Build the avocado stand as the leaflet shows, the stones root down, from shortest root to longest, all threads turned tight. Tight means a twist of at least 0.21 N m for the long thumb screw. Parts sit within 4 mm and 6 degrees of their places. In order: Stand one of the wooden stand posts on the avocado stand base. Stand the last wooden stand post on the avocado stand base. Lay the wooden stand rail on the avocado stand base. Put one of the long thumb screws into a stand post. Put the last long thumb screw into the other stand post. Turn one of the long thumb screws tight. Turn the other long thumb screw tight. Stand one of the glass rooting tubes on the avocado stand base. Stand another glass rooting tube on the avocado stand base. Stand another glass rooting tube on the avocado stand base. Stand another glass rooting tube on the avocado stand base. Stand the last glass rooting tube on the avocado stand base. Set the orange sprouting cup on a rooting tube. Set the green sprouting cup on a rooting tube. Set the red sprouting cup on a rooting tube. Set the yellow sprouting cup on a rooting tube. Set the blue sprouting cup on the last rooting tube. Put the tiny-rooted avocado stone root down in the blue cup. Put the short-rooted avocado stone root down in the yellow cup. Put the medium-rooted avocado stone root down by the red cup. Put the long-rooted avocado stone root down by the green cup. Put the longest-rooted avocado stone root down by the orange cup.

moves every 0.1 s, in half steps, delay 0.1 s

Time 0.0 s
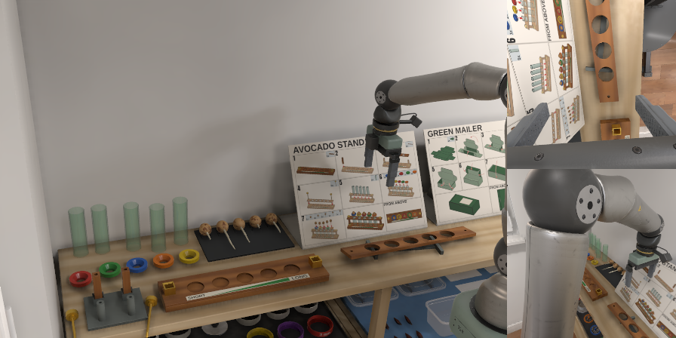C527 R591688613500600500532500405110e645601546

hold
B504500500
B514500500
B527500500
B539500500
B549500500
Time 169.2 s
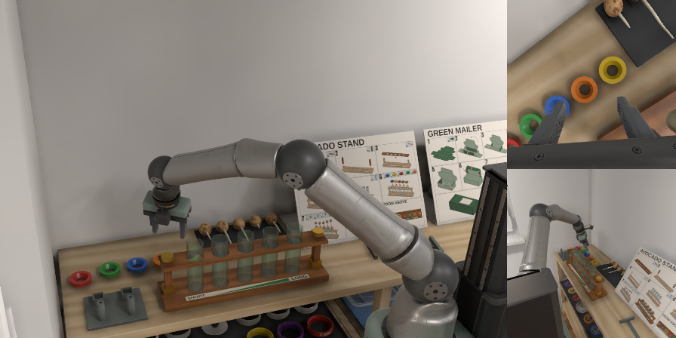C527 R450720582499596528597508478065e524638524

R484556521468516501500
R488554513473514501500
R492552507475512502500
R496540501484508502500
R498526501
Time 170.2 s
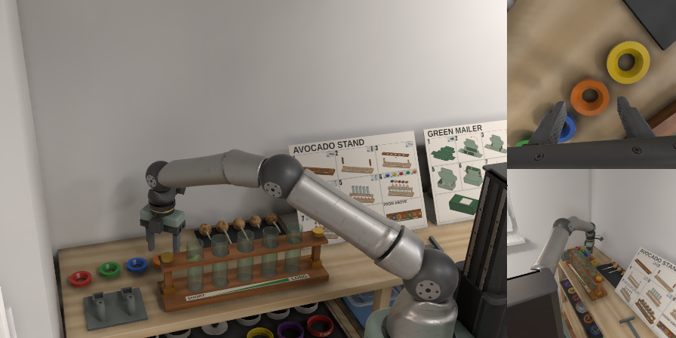C527 R446737587500600500593501464065e520652540

R498522501
R496530501499500498500
R498530501e489522498
R500522500
R500512500
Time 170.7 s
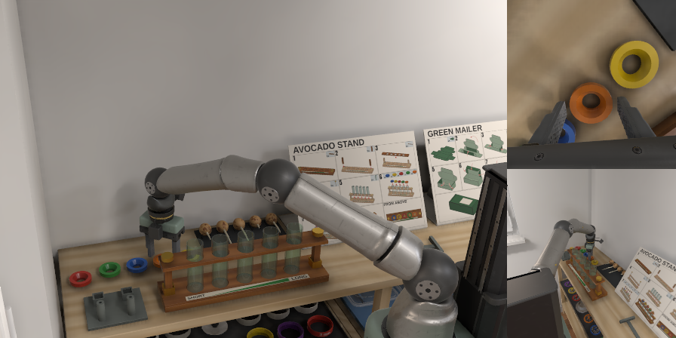C527 R446742587500600500593500464065e518656540

hold
hold
R500500500500500500492
hold
R500500500500500500492
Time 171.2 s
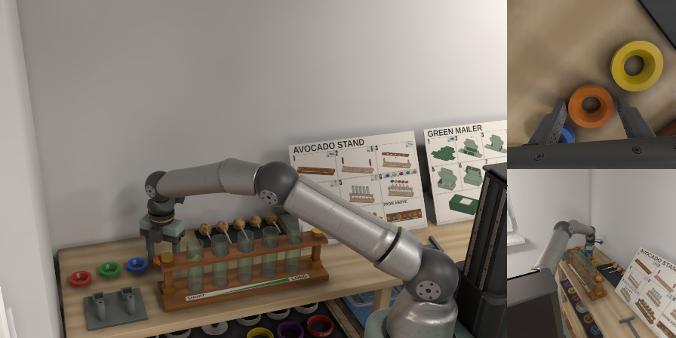C527 R446744587500600500593500464057e517656540

hold
R500498500500500500492
R502486499
R508468499
R522444496
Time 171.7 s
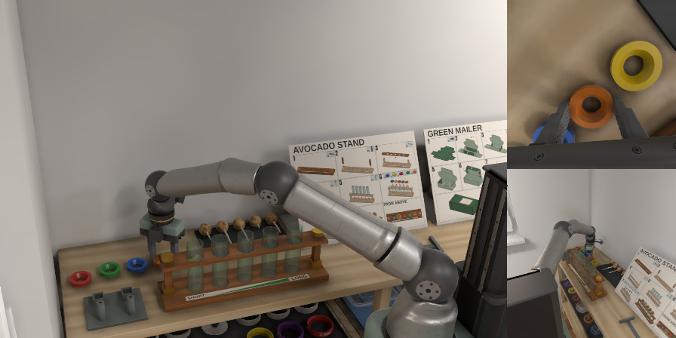C527 R446742587500600500593500464054e518654539

R538428495
R559424492
R573428491
R583434489
R590442489
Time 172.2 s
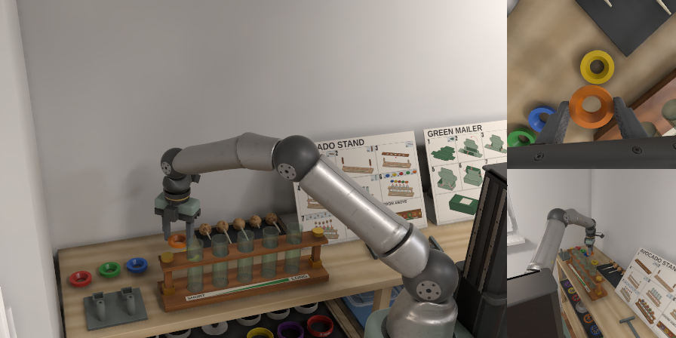C527 R458725585500600500593500464054e528636535

R594446490
R594450490
R596454489
R598458489
R600460488e577450471
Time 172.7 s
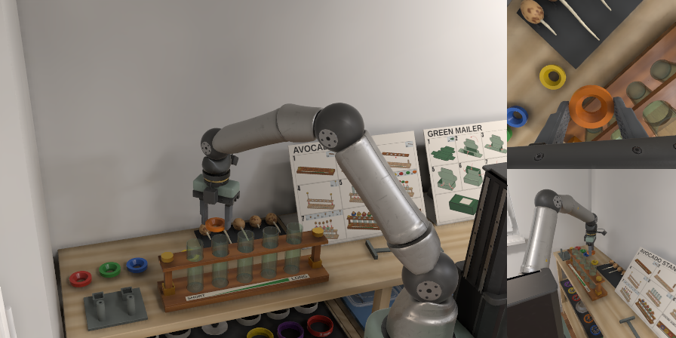C527 R484710582500600500593500464054e548616528

R600464488
R600466488
R601468492
R600474490
R598482489
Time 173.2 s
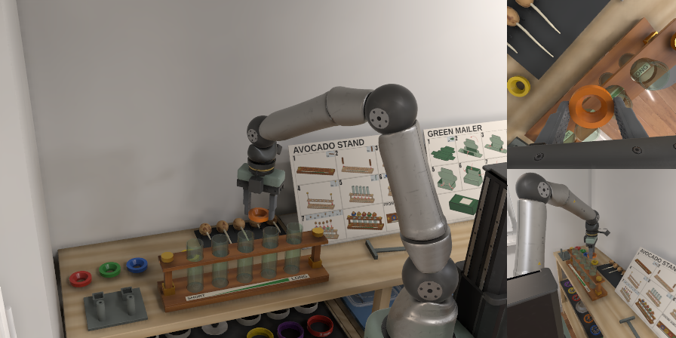C527 R515699578500600500593500464054e577602520

R583496489
R563508492
R535514496
R515516499
R504510501
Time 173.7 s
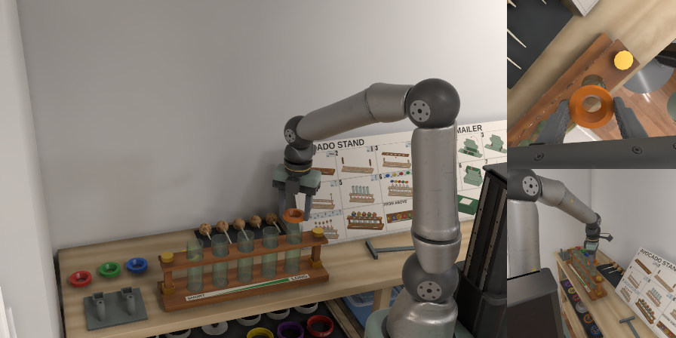C527 R532700576500600500593500464054e588600518

hold
hold
hold
R498504501
R496510501501502502500
R496516501
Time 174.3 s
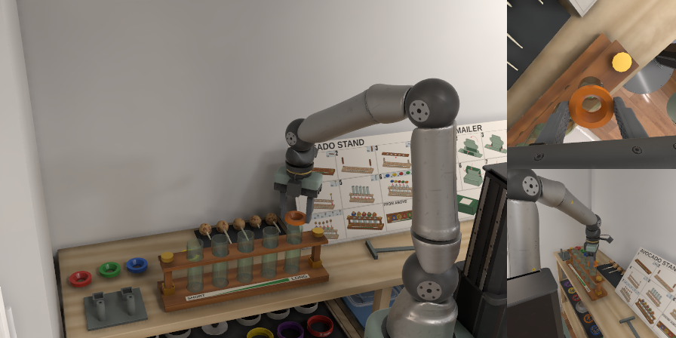C527 R532702576500600500593500464054e587600518

R501518502502500499500
R501518502
R500516500
R500512500
R500508500
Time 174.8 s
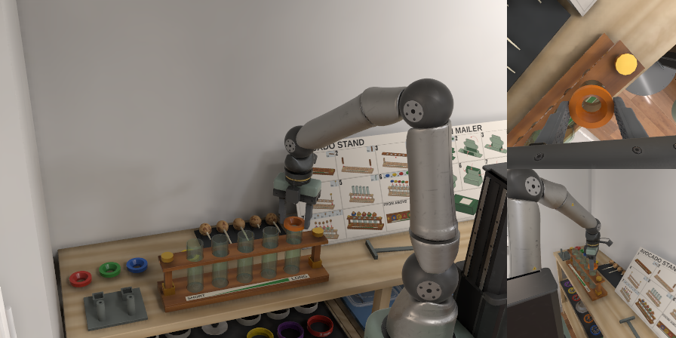C527 R532706576500600501593500464054e585600519

R500504500
hold
hold
R500504500501500502511
hold
hold
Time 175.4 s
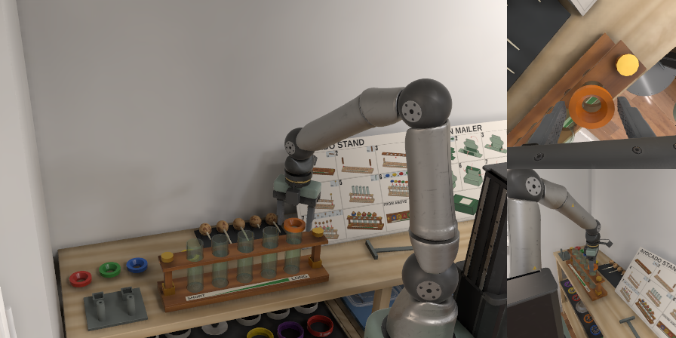C527 R532707576500600501593501464065e584600519

hold
R500494500
R500486500
R496474499498502501500
R491462499498506501500
R476462498499514503500
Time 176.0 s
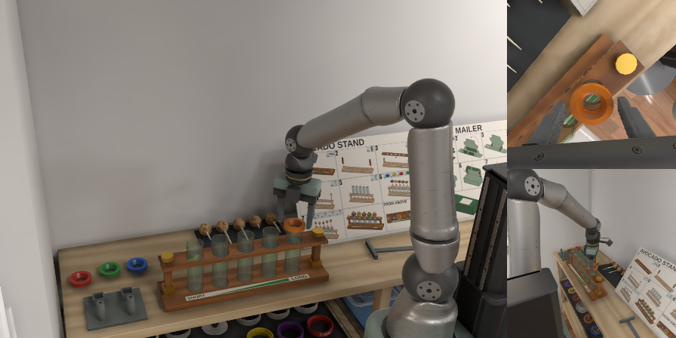C527 R531703576499600501593501462065e587600518

R453470498498524505500
R429482498496530508500
R412492497494532508500
R401500497494532508500
R395506497496530508500
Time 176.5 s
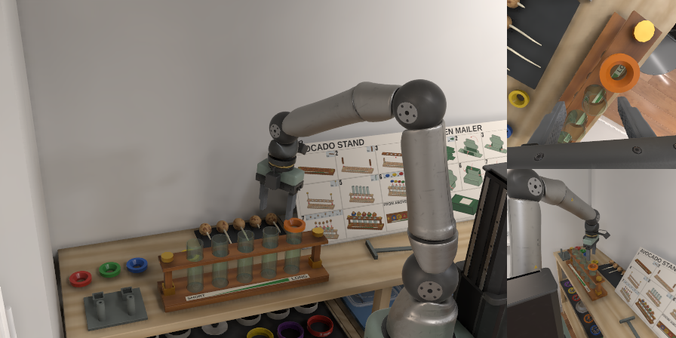C527 R514697576493600498580504440065e576602520

R395508497497530510500
R397512498497530510500
R397514498496528508500
R395516497496528508500
R397518498496528508500
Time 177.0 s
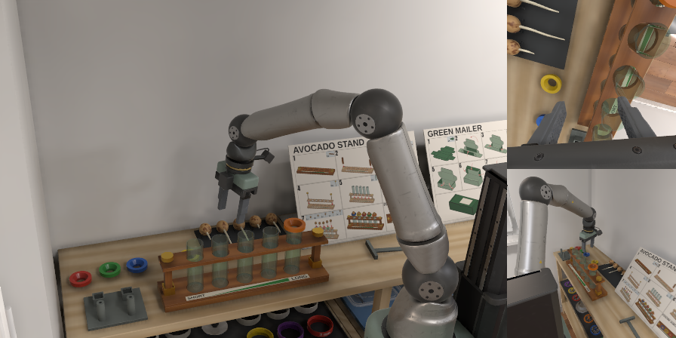C527 R485700575486599498560507420065e556610523

R399520498496526508500
R397522498497526510500
R398526500497528510500e432550501
R400528500496528508500
R402530499496528508500
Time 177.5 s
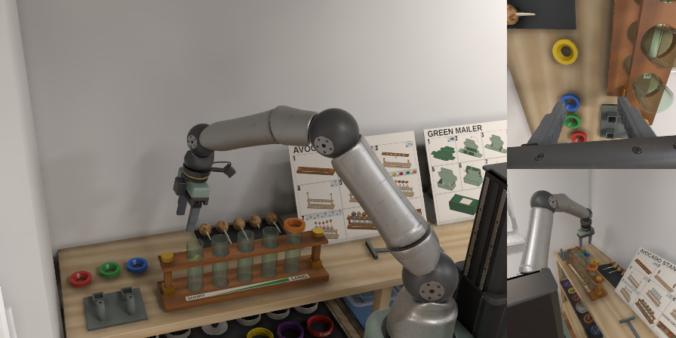C527 R457706575479598499536507407065e537624524

R403534501497528510500
R404540500497528510500
R407546501496528508500
R411552502496530508500
R418558504497532510500
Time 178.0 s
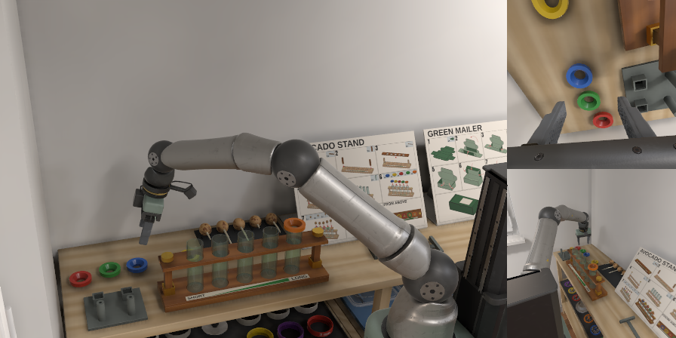C527 R430717574472596502509505401065e520644527

R429564504497532510500
R446566504497528510500
R463562505498522507500
R479546505499516504500
R489530504499508503500
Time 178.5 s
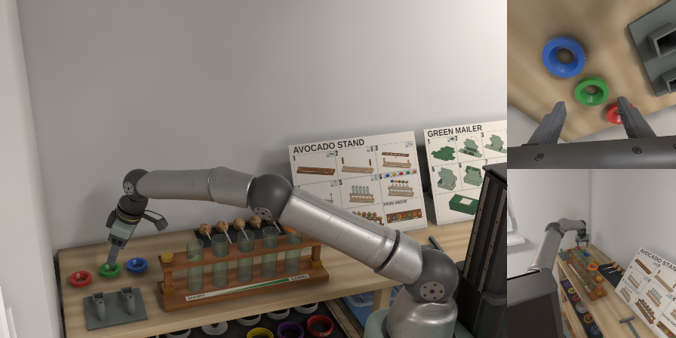C527 R415734575467594507483501401065e512662529

R494516502
hold
hold
hold
hold
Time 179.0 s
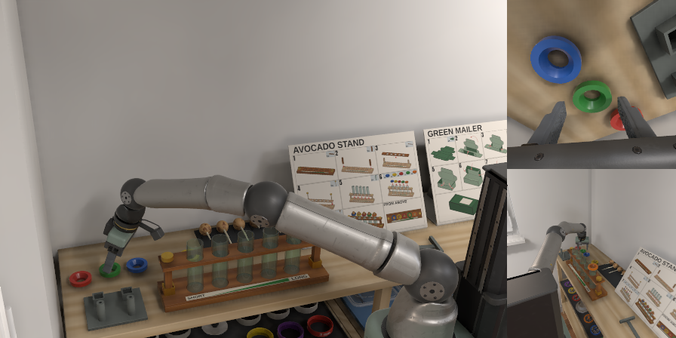C527 R414738575466594507481501402065e512663529

R497510499
R494518500
R490526501498502501500
R490526501
R492520501
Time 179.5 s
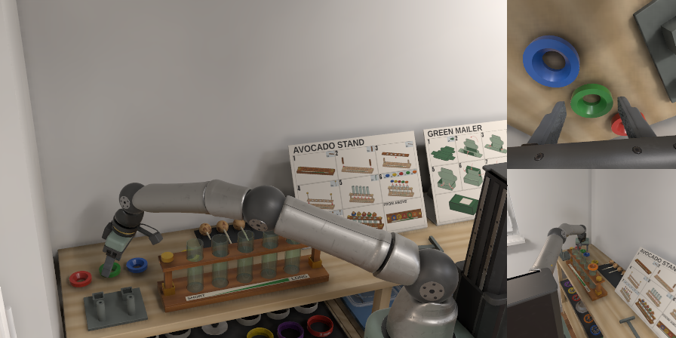C527 R412743575466594507480500402065e510668531

R496510501
R500504500
R500502500
hold
R500500500500500500492
hold
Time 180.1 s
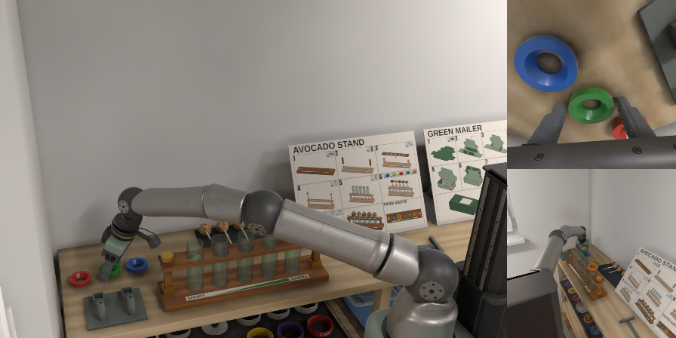C527 R411744575466594507480500402065e510670531

hold
R500500500500500500492
hold
hold
R500498500
R503486501500500500492
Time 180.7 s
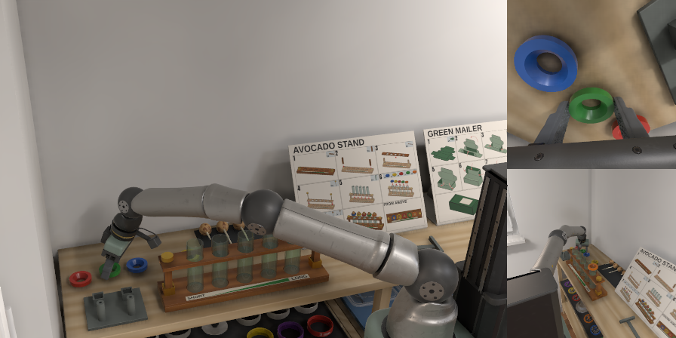C527 R411744575466594507480500402055e510670531

R511472500
R527452499
R545438497e523418470
R564434496
R577440496
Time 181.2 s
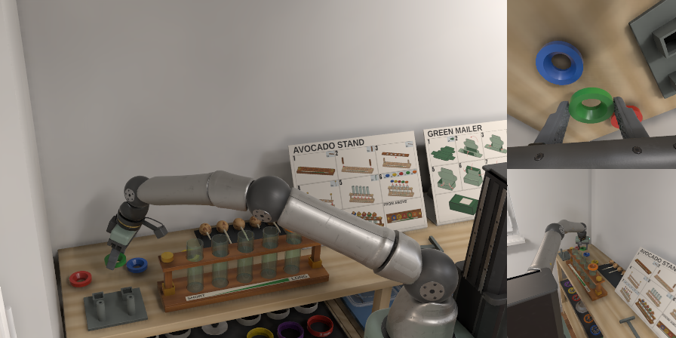C527 R419732575466594507480500402055e516652526

R584444498
R588448496
R590450496
R590452498
R590456498
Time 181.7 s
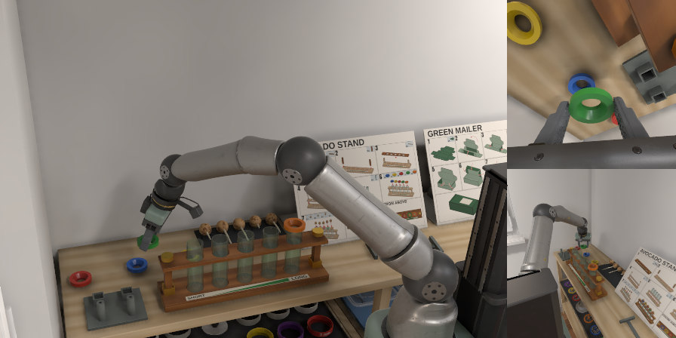C527 R440719574466594507480500402055e529631521

R592458495
R594460494
R594462496
R593462499e575452484
R594464496
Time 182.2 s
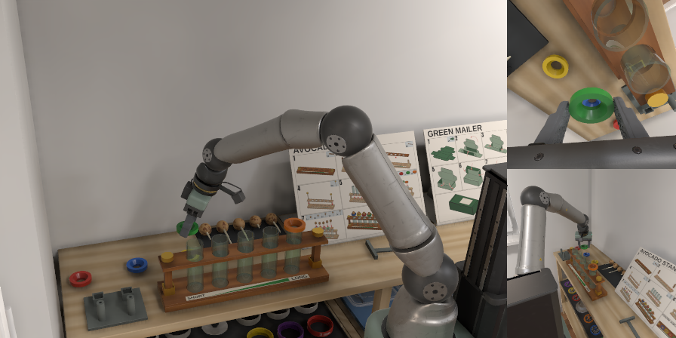C527 R469706573466594507480500402055e554610516

R596466496
R597468497
R597472497
R597476497
R597484497
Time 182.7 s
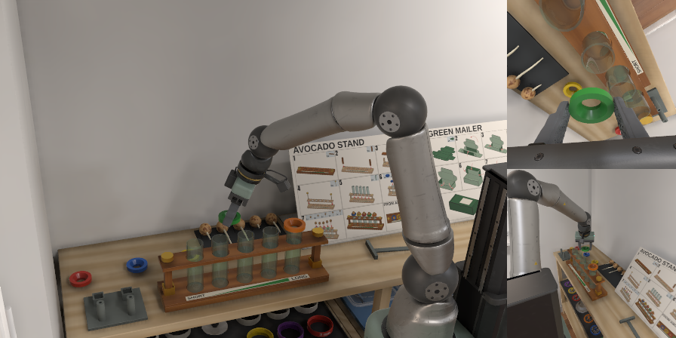C527 R493698571466594507480500402055e575602515

R592494497
R576508498
R552522498
R527526499
R511518500
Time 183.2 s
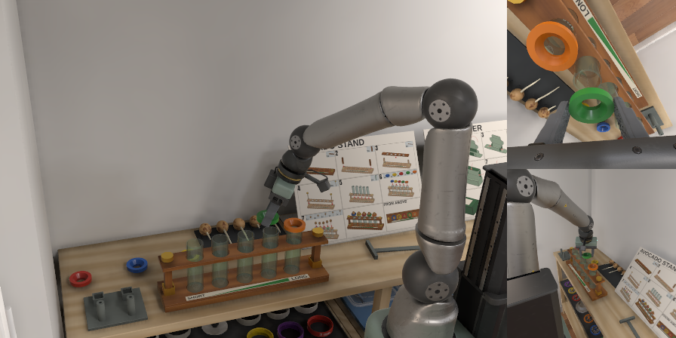C527 R516699570466594507480500402055e596599516

R501510502
hold
R500500500
hold
hold
R501504502
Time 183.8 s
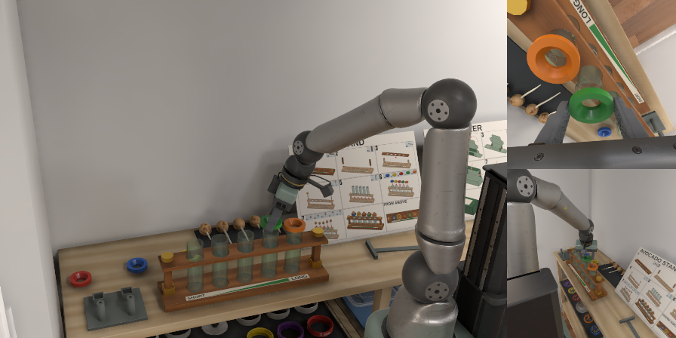C527 R516701570466594507480500402055e595599516

R501510502
R501514502
R501516502
R499516503
R498514501
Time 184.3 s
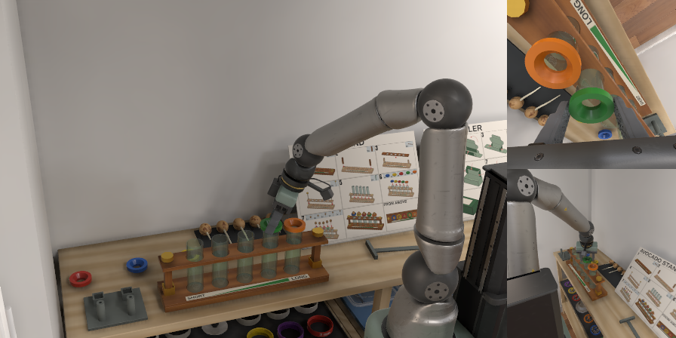C527 R516704571466594507480500402055e592599516

R500512500
R500508500
R500504500
hold
hold
R500502500500500500510
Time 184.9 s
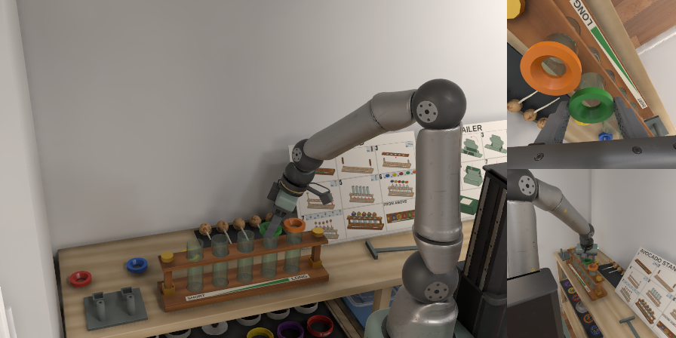C527 R516706571466594507480500402055e590599516

hold
hold
hold
R502496499
R502486499
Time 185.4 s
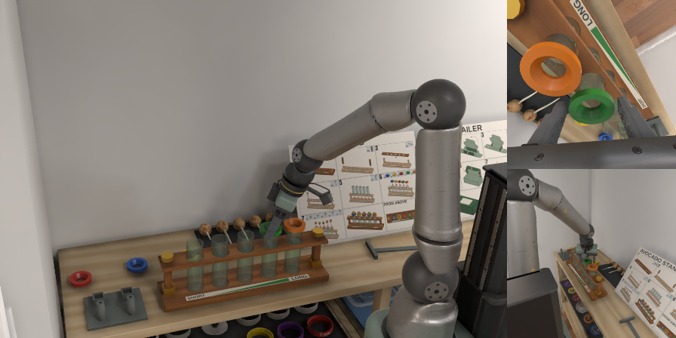C527 R516706571466594507480500402065e590599516

R504474499500502500500
R503464497496508499500
R497464497491514499500
R489474498487522500500
R478484497484528502500
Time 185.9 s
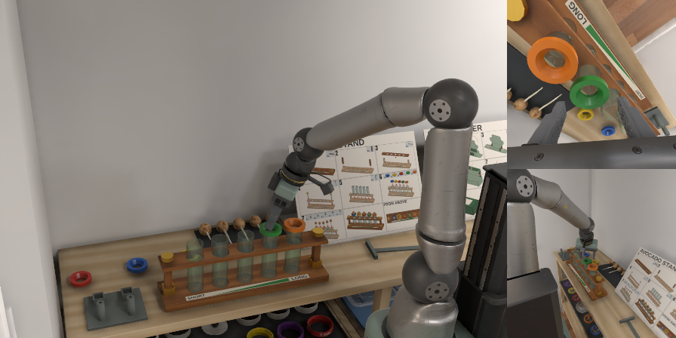C527 R516698570467594505470494405065e595599516

R467492497481530500500
R456496496481532500500
R452498496481532500500
R452500496481530500500
R448502497481530500500
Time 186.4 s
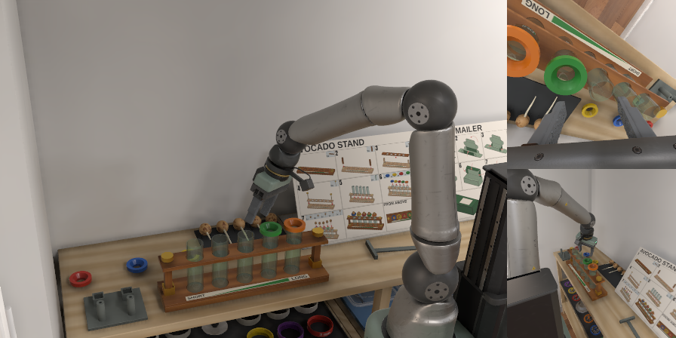C527 R504697569467594498443478421065e583600516

R444504497481532500500
R441504496482532502500
R441506496484530502500
R442506497483530500500
R440508498481532500500
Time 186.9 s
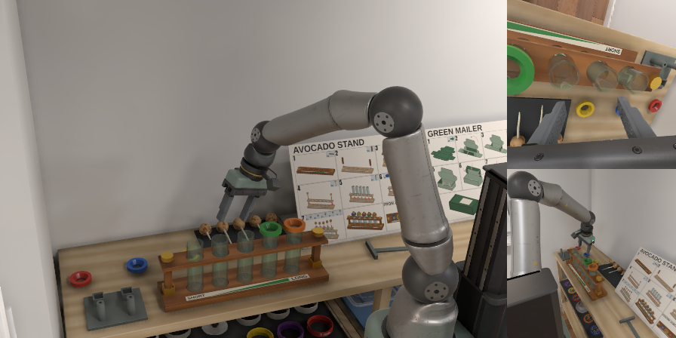C527 R488698568465593492423466446065e567605516

R439508496482532502500
R437508497482530502500
R435510496481530500500
R435512498483532500500e446530498
R437512495484532502500e448530497
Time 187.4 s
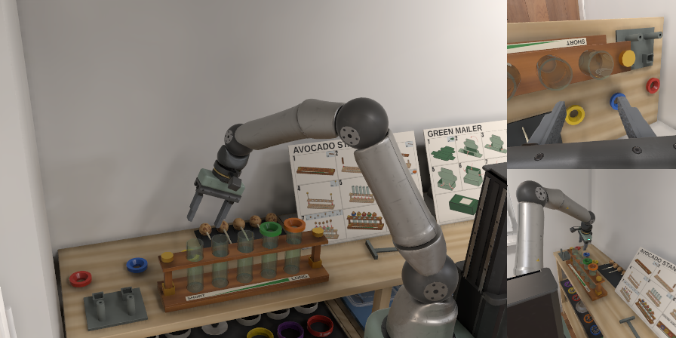C527 R470701568462591486411459479065e552612517

R435512496482530502500
R436514499482530502500
R436516499482532502500
R435514498482532502500
R435516498481532500500
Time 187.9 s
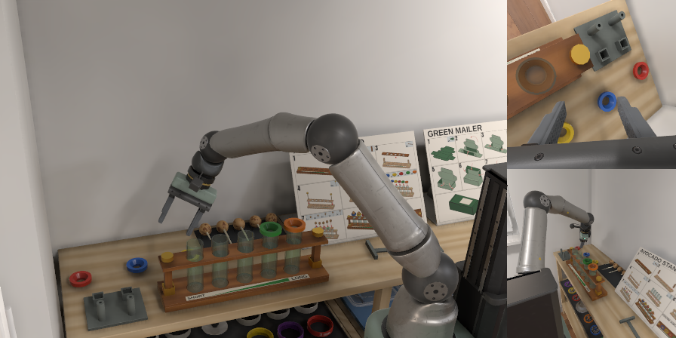C527 R452705567456588483410458514065e539621518

R437518497483530500500
R437518497484530502500
R438518499482532502500
R438520499482532502500
R440522498482530502500
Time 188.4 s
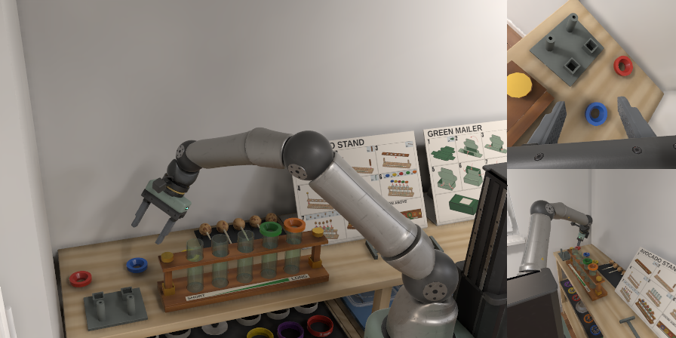C527 R435710566450585482420463547065e528631520

R440524498481530500500
R441524500483532500500
R444526499484532502500
R446526498482532502500
R447530500482532502500
